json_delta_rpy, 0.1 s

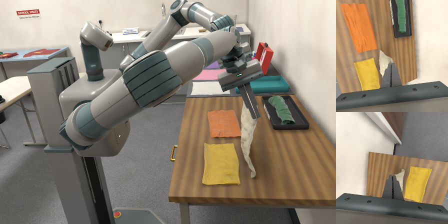R 636 -149 1089, 36 0 -93, -93 0 -36, 2. L 636 93 1090, 36 0 -93, 93 0 36, 2. Base. Camera 500 -989 1497, -16 89 -42, 99 13 -9

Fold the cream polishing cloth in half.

{"right": {"position": {"x": 7.4, "y": 0.2, "z": -5.9}, "rotation": {"roll": -0.1, "pitch": 0.5, "yaw": 0.0}, "grip": 0.03}, "left": {"position": {"x": 7.1, "y": 0.3, "z": -6.4}, "rotation": {"roll": -0.1, "pitch": 0.3, "yaw": 0.0}, "grip": 0.00}}
